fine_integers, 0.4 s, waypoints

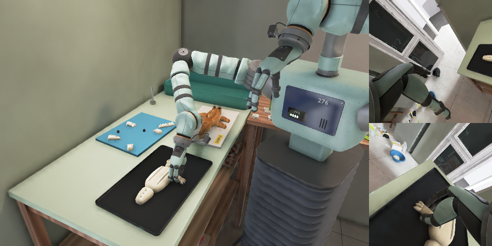R 478 -244 883, 0 0 -100, 94 34 0, 16, tips 14 24 105, 18 52 105, 4 52 106. L 467 26 1265, 0 0 -100, -100 0 0, 81, tips 13 10 103, 18 -89 104, 3 -90 105. Base. Camera 936 278 1474, -60 -65 -47, -74 67 2
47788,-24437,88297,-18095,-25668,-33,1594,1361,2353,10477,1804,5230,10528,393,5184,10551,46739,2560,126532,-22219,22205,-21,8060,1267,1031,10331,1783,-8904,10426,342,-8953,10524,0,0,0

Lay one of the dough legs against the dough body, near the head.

47682,-24425,87512,-18099,-25683,-41,72,1351,2972,10351,1780,4868,10428,400,4940,10460,46699,2549,126547,-22216,22202,-24,8060,1267,1031,10331,1783,-8904,10426,342,-8953,10525,2,-1,0
